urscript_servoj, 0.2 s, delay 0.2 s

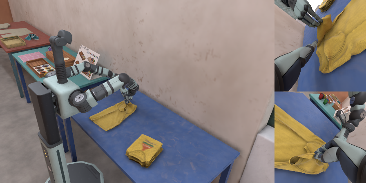R joints 115 17 30 81 2 -38 -79, 535 -87 103, -12 -7 -99, 18 98 -10, 0, tips 13 34 105, 19 42 106, 3 40 106, -11 39 102. L joints 96 9 36 50 -1 -44 -84, 615 50 54, -2 -2 -100, -19 98 -1, 25, tips 46 -87 62, 22 -120 81, 4 -129 86, -15 -121 82. Torso joints 734. Base. Camera -481 -1304 1151, 59 63 -51, 74 -68 2
servoj([2.0109, 0.2905, 0.5184, 1.4165, 0.0360, -0.6606, -1.3868]) # right
rq_move(255) # right
set_thumb([0.013, 0.034, 0.105]) # right
set_index([0.019, 0.042, 0.106]) # right
set_middle([0.003, 0.040, 0.106]) # right
set_ring([-0.011, 0.039, 0.102]) # right
servoj([1.6737, 0.1536, 0.6325, 0.8784, -0.0207, -0.7626, -1.4598]) # left
rq_move(176) # left
set_thumb([0.046, -0.087, 0.062]) # left
set_index([0.022, -0.120, 0.081]) # left
set_middle([0.004, -0.129, 0.086]) # left
set_ring([-0.015, -0.121, 0.082]) # left
set_torso([0.734])
set_base([0.000, 0.000, 0.0000])

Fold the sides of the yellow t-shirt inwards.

servoj([2.0104, 0.2902, 0.5184, 1.4157, 0.0359, -0.6607, -1.3866]) # right
set_thumb([0.020, 0.074, 0.078]) # right
set_index([0.014, 0.016, 0.089]) # right
set_middle([0.005, 0.027, 0.098]) # right
servoj([1.7952, 0.2509, 0.6142, 1.0814, -0.0260, -0.7437, -1.4600]) # left
rq_move(178) # left
set_index([0.023, -0.120, 0.081]) # left
set_ring([-0.014, -0.121, 0.082]) # left
